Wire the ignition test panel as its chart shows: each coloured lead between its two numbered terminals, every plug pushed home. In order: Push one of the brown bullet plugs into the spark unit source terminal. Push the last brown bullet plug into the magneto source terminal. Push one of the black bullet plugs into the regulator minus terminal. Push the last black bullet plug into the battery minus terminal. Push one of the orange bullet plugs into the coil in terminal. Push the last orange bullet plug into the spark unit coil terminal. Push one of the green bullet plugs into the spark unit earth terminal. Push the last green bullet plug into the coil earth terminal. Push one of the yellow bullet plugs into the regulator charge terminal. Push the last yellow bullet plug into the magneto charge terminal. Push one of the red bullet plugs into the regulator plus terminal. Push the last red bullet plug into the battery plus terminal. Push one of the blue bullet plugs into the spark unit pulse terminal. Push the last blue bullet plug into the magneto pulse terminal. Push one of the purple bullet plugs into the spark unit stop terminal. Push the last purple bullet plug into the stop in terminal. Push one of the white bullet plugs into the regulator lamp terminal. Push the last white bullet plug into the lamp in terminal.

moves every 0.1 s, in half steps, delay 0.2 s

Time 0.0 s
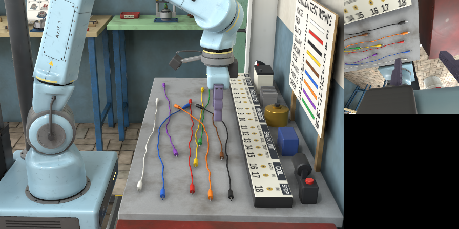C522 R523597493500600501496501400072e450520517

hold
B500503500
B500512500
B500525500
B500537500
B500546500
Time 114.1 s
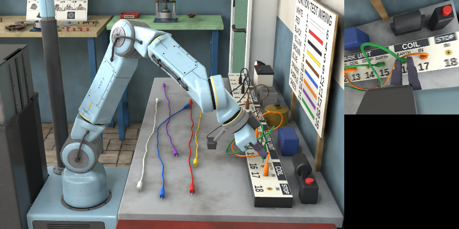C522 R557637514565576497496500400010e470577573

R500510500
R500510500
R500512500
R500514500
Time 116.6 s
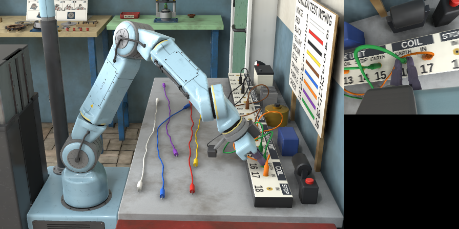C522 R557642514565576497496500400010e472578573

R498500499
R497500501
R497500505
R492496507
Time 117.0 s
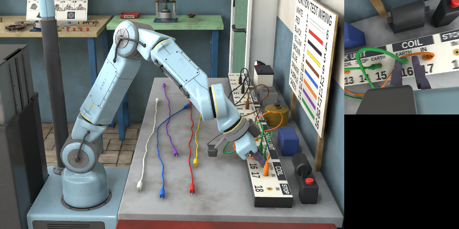C522 R557642514565576497496500400021e472578573

R480490503
R468476501
R455458504
R444440504504504502500
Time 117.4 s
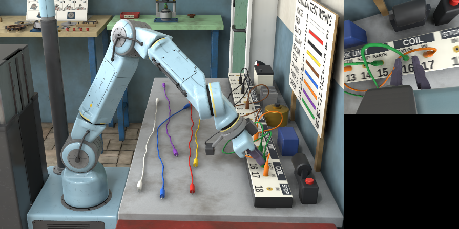C522 R555640515565576497496500400021e470576574

R438426506511510508500
R440424523517514516500
R447432549519518519500
R458450575521520520500
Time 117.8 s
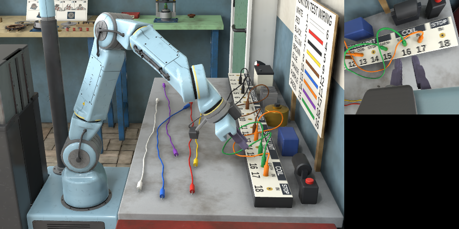C522 R543628516563577498492503400021e457571576

R477474592523522521500
R491492604523522521500
R498500612523520521500
R498502612523520521500
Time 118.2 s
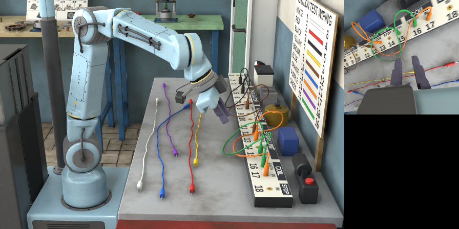C522 R534617530551586502476516404021e442568578

R499504613522520523500
R499504613523520521500
R500504611523522521500
R498502612523522521500
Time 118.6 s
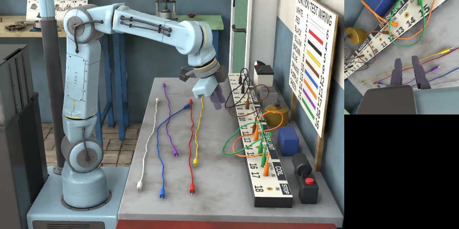C522 R533617554538592509458526413021e437567579

R498504612523520521500
R497504614523520521500
R499504613523522521500
R499504613525522522500
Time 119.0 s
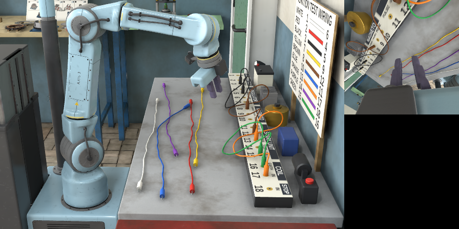C522 R532618579526595520440532427021e438567582

R498504612525520522500e522504532
R498504612523520521500
R498504612524520519500
R499504610524522519500
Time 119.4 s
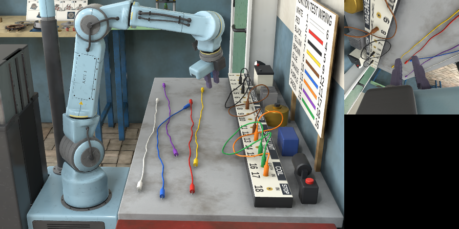C522 R531618603514593533423531444021e442568587

R498504612523522521500
R498504612523522521500
R496504611524522519500
R497506609524520519500
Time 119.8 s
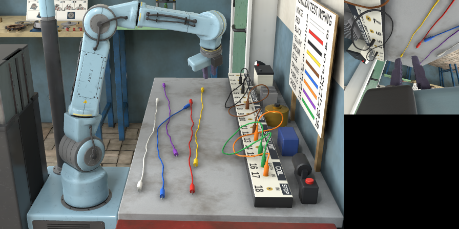C522 R530619628506589546411526462021e446569594

R498508607524520519500e516512542
R498524603523522521500
R497546591524522519500
R500568565522520518500
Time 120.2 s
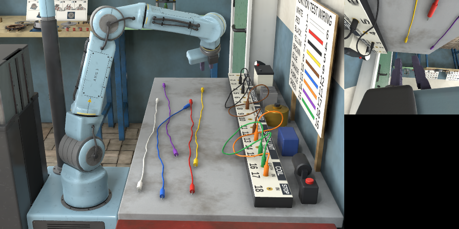C522 R530620652502580560403516481021e450571602

R499578536518518516500
R500570513514514512500
R501552503508508506500
R501532498504502502500
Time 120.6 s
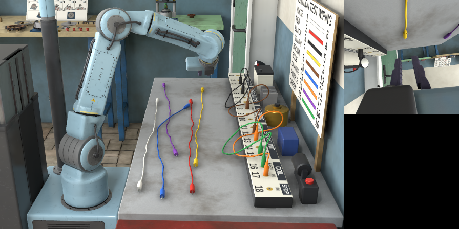C522 R529633667501570571400503498021e453574609

R501516498
hold
hold
hold
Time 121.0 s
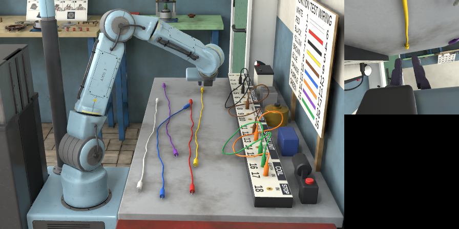C522 R529641667501567574400500501021e456575611

R500500500
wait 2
R499508515500504500500
R496518529500506500500
R495524540500506500500
R495528540500508500500
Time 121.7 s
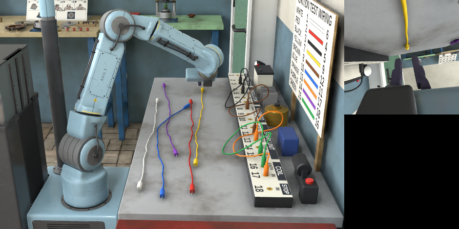C522 R529643669502567574400500503021e455575611

R495530531500506500500
R498528517
R501520507500502500500
R499514502
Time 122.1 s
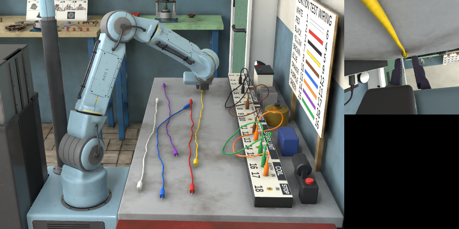C522 R528649677505567574400500507021e456577616

R500508500
R500506500
hold
hold
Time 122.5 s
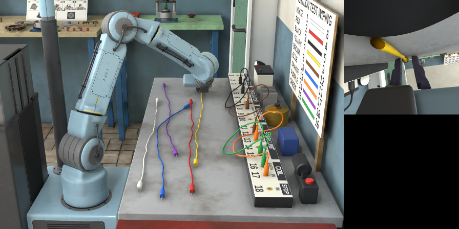C522 R528651677506567574400500508021e456578617

R500506500498500499490
R500506500498500499490
R500506500498498499480
hold
hold
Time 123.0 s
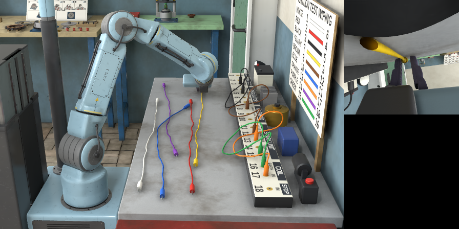C522 R527651677506567574400500508014e456578617

hold
R503504499
R503490499
R504474497
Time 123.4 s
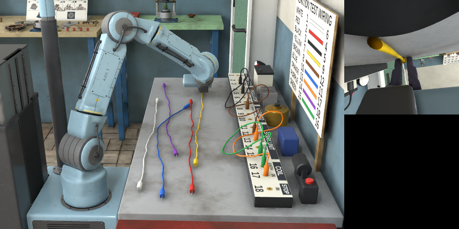C522 R527651677505567574400500507010e457578617

R503458495492494494500e483492493
R502452492487486486500e482492495
R503448490482482484500
R504448488478480482500
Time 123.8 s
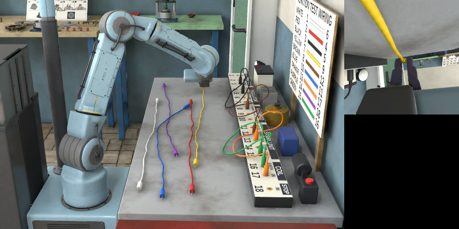C522 R528644676505570571400504504009e455577616

R503450490476478481500
R503450486479478480500
R503452481478478482500
R501456476478478482500
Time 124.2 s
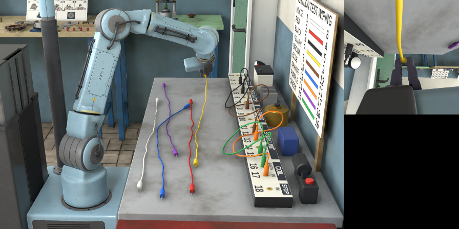C522 R528633674506580560402517486011e452575614

R503460472476478481500
R504462466477480479500
R502466462479480480500
R501470460478478482500
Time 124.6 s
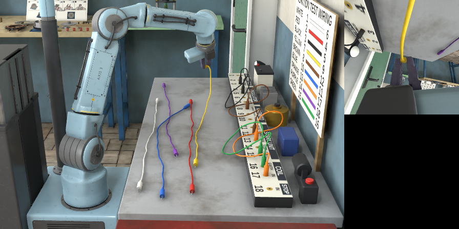C522 R529623668509588547410528466011e450574612

R502476458476478481500
R503478456476478481500
R502480454478480482500
R502482454478480482500
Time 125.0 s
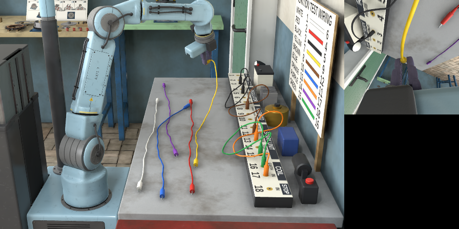C522 R529617659516593534422533447011e447572608

R505484453478478482500
R506486454478478482500
R509490453477480479500
R511492454477480479500
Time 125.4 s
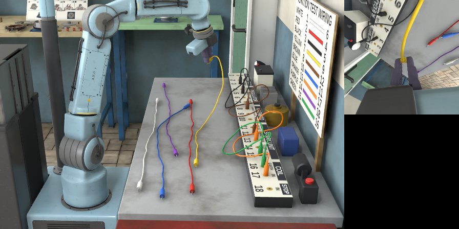C522 R530613648525594522437533430011e444570603

R515494454476478481500
R517498455478478482500
R522506458478480482500
R529512461476480481500
